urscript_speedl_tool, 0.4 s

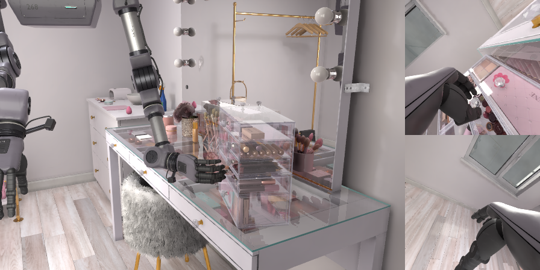R -410 320 704, 0 100 0, 17 0 -99, 96, tips 15 -12 123, 26 105 124, 5 106 125, -16 106 122, -40 102 103. L 56 379 1044, 99 0 16, -16 -10 98, 27, tips 15 -27 124, 22 -69 125, 5 -68 125, -13 -67 122, -33 -69 109. Base. Camera 1303, 0 24 97, 100 0 0

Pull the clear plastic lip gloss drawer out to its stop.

speedl(in_tool([0.000, 0.000, 0.000, 0.00, 0.00, 0.00]), a=5) # right
rq_move(0) # right
set_thumb([0.000, 0.000, 0.000]) # right
set_index([0.000, 0.000, 0.000]) # right
set_middle([0.000, 0.000, 0.000]) # right
set_ring([0.000, 0.000, 0.000]) # right
set_little([0.000, 0.000, 0.000]) # right
speedl(in_tool([-0.001, 0.002, 0.007, 0.00, 0.00, 0.00]), a=5) # left
rq_move(209) # left
set_thumb([0.000, -0.007, 0.000]) # left
set_index([-0.001, 0.010, 0.000]) # left
set_middle([0.000, 0.005, 0.000]) # left
set_ring([0.001, 0.016, 0.000]) # left
set_little([0.003, 0.016, 0.000]) # left
set_base([0.000, 0.000, 0.000])
